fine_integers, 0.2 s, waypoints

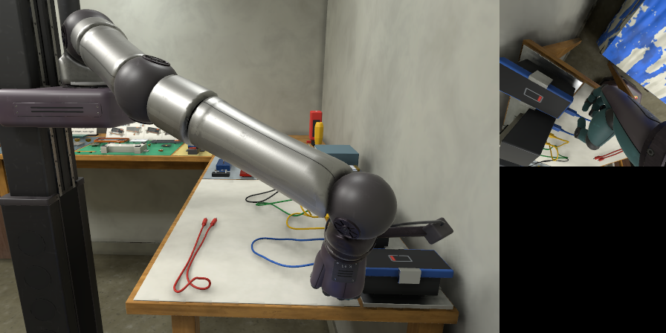R 578 -266 58, 7 95 -29, -5 -29 -96, 5, tips 17 32 107, 18 61 108, 7 43 74, -10 41 66, -22 39 60. Base. Camera 439 -809 377, -3 96 -27, 100 3 0
57846,-26594,5755,-18613,941,-348,538,1720,3202,10667,1791,6149,10769,660,4331,7422,-983,4066,6611,-2162,3932,5967,0,0,0

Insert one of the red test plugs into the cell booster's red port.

54631,-27549,8727,-19414,83,351,503,1685,3229,10657,1774,6175,10766,657,4342,7443,-984,4066,6616,-2176,3947,5924,19,14,5
